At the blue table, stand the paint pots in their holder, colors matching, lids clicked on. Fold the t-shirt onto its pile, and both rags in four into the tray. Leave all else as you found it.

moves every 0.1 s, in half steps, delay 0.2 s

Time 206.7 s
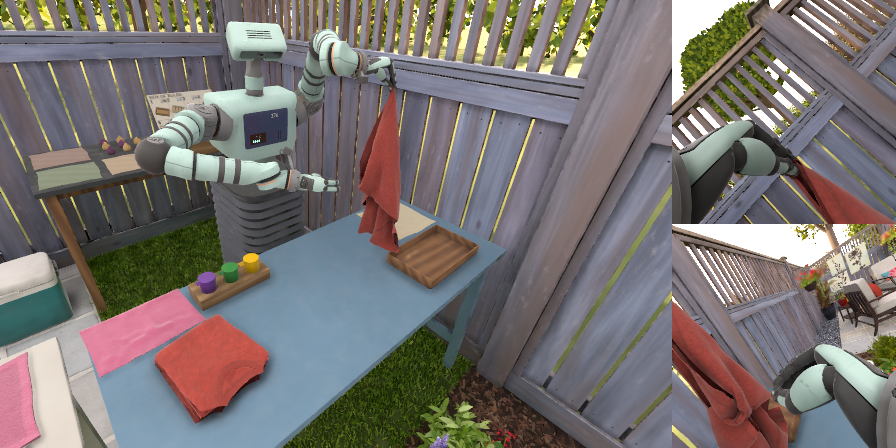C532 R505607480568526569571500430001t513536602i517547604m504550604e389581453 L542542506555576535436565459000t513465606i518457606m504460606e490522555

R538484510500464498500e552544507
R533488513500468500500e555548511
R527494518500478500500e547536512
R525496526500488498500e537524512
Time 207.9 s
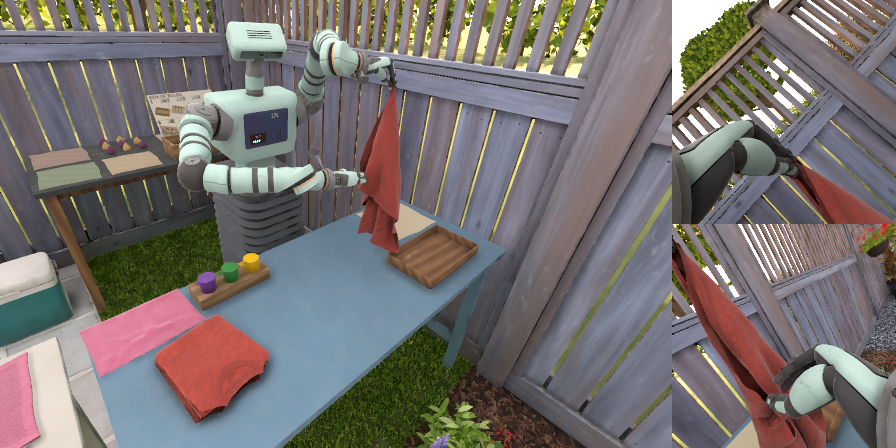C532 R521605491538525589592499461014t512526604i517553605m504553605e410595457 L542542506555576535436565459000t513465606i518457606m504460606e490522556

hold
hold
hold
hold
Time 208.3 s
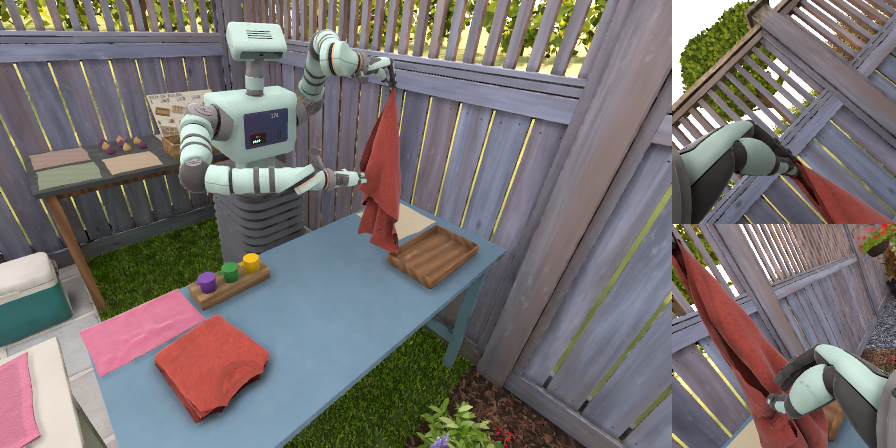C532 R522606492538525589592499461014t512526604i517553605m504553605e410596457 L542542506555576535436565459000t513465606i518457606m504460606e490522555

R499498506
R500498510e505508503
R500498514e505510503
R501498520500500502500e507506503
R504500522
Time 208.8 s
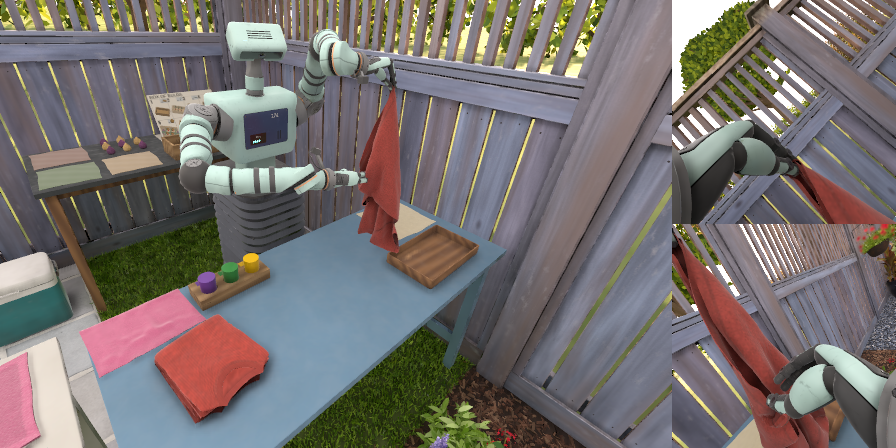C532 R522606493538525589592499461014t512526604i517553605m504553605e410596457 L542542506555576535436565459000t513465606i518457606m504460606e490522556

R506500523
R506502523
R506502521
R505502519
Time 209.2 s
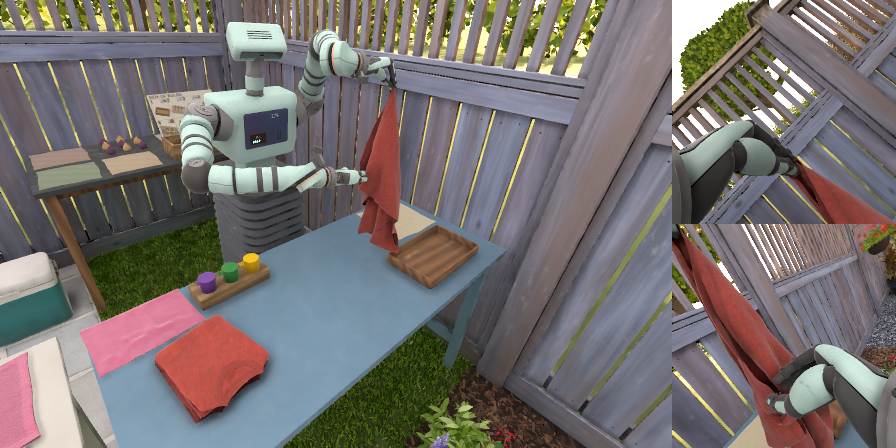C532 R523607497538525589592500461014t512526604i517553605m504553605e412596457 L542542506555576535436565459000t513465606i518457606m504460606e490522556

R505502519
R505500515
R502498512
hold
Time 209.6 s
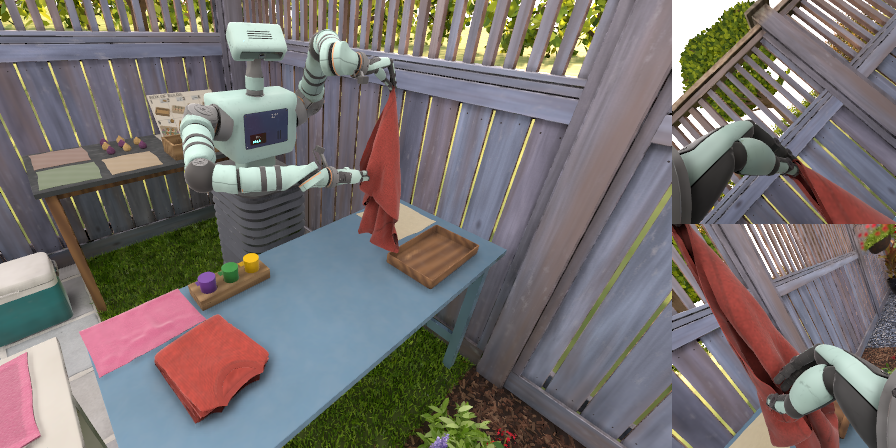C532 R524608501538525589592500461014t512526604i517553605m504553605e414596458 L542542506555576535436565459000t513465606i518457606m504460606e490522555

hold
hold
hold
Rt500504500i500496500m500496500
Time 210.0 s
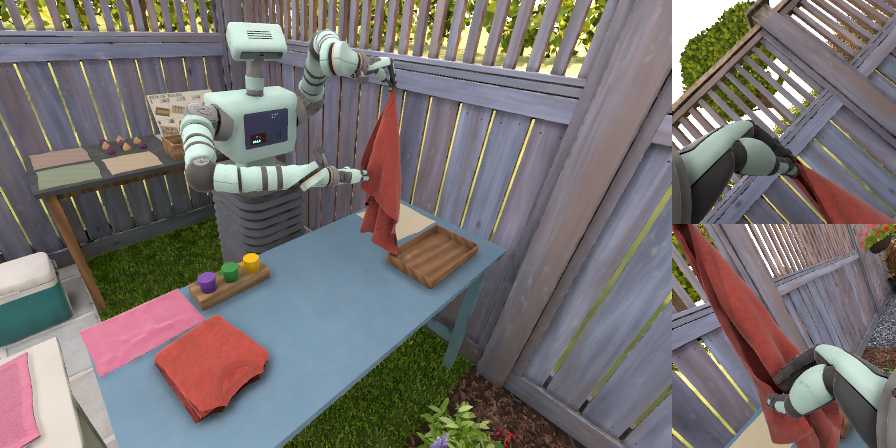C532 R524608501538525589592500461014t512526604i517553605m504553605e414595458 L542542506555576535436565459000t513465606i518457606m504460606e490522555

R501498504i500495500
Rt500505500i500495500m500495500
Rt500504500i500495500m500495500
Rt500504500i500495500m500495500
